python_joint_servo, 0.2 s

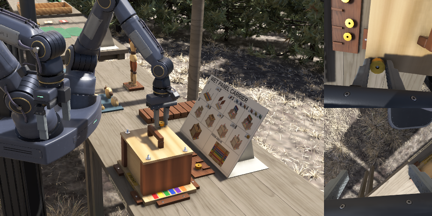R joints -15 -17 -28 115 -28 76 -7, 269 -372 1141, 0 0 -100, 0 100 0, 110. L joints -44 47 -38 105 11 40 140, 441 99 955, 0 0 -100, -72 -69 0, 27. Torso joints 592. Base. Camera 800 -1221 1629, -24 88 -41, 96 27 2
right.servo_j([-0.257, -0.289, -0.492, 2.013, -0.492, 1.332, -0.117])
right.gripper.move(0.110)
left.servo_j([-0.765, 0.826, -0.661, 1.840, 0.200, 0.697, 2.435])
left.gripper.move(0.027)
torso.move(0.592)
base.move(0.000, 0.000, 0.000)

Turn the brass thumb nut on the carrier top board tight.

left.servo_j([-0.777, 0.834, -0.681, 1.842, 0.224, 0.699, 2.493])
left.gripper.move(0.000)
